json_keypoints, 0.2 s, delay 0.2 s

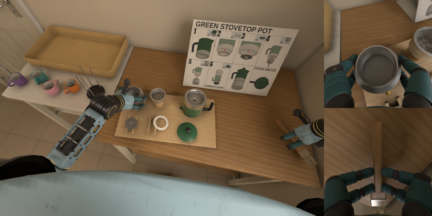R 375 -487 38, 3 1 -100, 51 -86 1, 10, tips 19 -13 108, 19 13 108, -19 13 109, -19 -13 108. L 478 188 62, 66 -19 -72, -34 -94 -6, 81, tips 19 47 131, 19 -50 132, -19 -52 132, -19 52 132. Base. Head 8 62. Camera 116 8 674, 46 7 -88, 14 -99 0
{"right": {"points": [371.3, -488.6, 158.0, 367.7, -474.1, 38.0, 383.1, -500.0, 38.2], "thumb": [18.6, -13.3, 108.0], "index": [18.6, 13.1, 108.3], "middle": [-18.6, 13.4, 108.7], "ring": [-18.6, -13.2, 108.1]}, "left": {"points": [398.8, 210.7, 149.1, 461.2, 140.3, 59.1, 495.3, 235.3, 65.2], "thumb": [18.8, 47.4, 131.4], "index": [18.6, -49.8, 131.9], "middle": [-18.6, -51.9, 131.7], "ring": [-18.6, 52.1, 131.5]}, "base": [0.0, 0.0, 0.000], "head": [0.140, 1.082]}

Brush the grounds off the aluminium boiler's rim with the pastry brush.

{"right": {"points": [362.2, -531.5, 120.0, 361.5, -521.7, 0.0, 362.9, -541.6, 0.0], "thumb": [18.6, -6.6, 103.8], "index": [18.6, 4.8, 102.9], "middle": [-18.6, 3.4, 102.0], "ring": [-18.6, -5.3, 103.4]}, "left": {"points": [398.6, 210.8, 149.7, 463.5, 147.2, 60.1, 492.6, 228.6, 65.3], "thumb": [18.4, 34.1, 131.6], "index": [20.6, -25.8, 131.9], "middle": [-16.6, -26.9, 131.7], "ring": [-16.6, 25.1, 131.5]}}
